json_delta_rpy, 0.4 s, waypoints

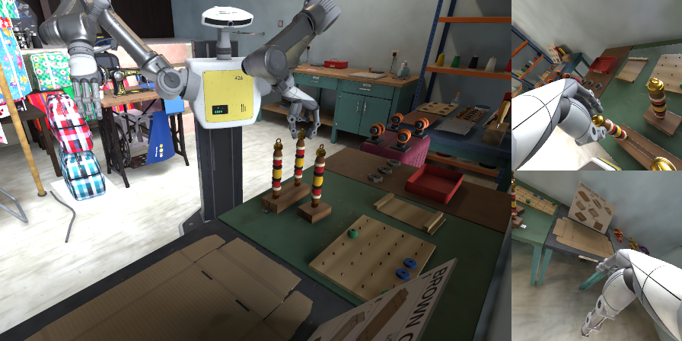R 424 -474 1078, 0 0 -100, 100 0 0, 104, tips 9 -10 133, 25 112 135, 7 113 135, -11 113 131. L 612 85 1006, 0 -1 -100, -5 -100 1, 27, tips 15 -29 134, 26 -73 135, 6 -72 135, -11 -43 71. Base. Camera 1362 -345 1305, -84 32 -44, 35 94 1

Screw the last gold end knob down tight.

{"right": {"position": {"x": -0.1, "y": 1.0, "z": 0.6}, "rotation": {"roll": 0.0, "pitch": 0.1, "yaw": 0.0}, "thumb": {"thumb_x": 0.0, "thumb_y": 0.1, "thumb_z": 0.0}}, "left": {"position": {"x": -0.2, "y": 0.7, "z": 0.1}, "rotation": {"roll": 0.2, "pitch": 0.1, "yaw": -0.2}, "grip": 0.20, "thumb": {"thumb_x": 1.0, "thumb_y": -4.0, "thumb_z": 0.0}, "index": {"index_x": 0.0, "index_y": 4.6, "index_z": 0.0}, "middle": {"middle_x": 0.0, "middle_y": 3.0, "middle_z": 0.0}, "ring": {"ring_x": 0.0, "ring_y": 0.0, "ring_z": -0.1}}, "base": {"forward": 0.1, "left": 0.0, "turn_left": 0.0}}
